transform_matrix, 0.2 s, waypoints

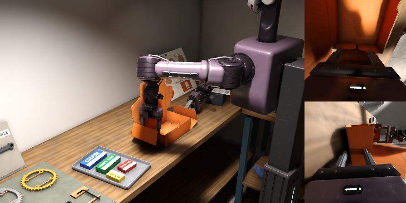R 527 -116 902, -12 91 -40, -5 40 91, 52. L 493 210 932, 2 0 -100, -99 -14 -2, 84. Base. Camera -601 1311 1770, 64 -65 -41, -71 -70 1
right matrix: -0.992 -0.048 -0.117 0.527 -0.126 0.402 0.907 -0.116 0.003 0.914 -0.405 0.902; gripper: 0.052
left matrix: 0.138 -0.990 0.018 0.493 -0.990 -0.138 0.002 0.210 0.000 -0.018 -1.000 0.932; gripper: 0.084
base: 0.000 0.000 0.000

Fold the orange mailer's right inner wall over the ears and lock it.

right matrix: -0.992 -0.045 -0.119 0.521 -0.127 0.379 0.917 -0.094 0.004 0.924 -0.381 0.912
left matrix: 0.135 -0.991 0.000 0.490 -0.991 -0.135 -0.001 0.211 0.001 0.001 -1.000 0.918; gripper: 0.085
base: 0.000 0.000 -0.001
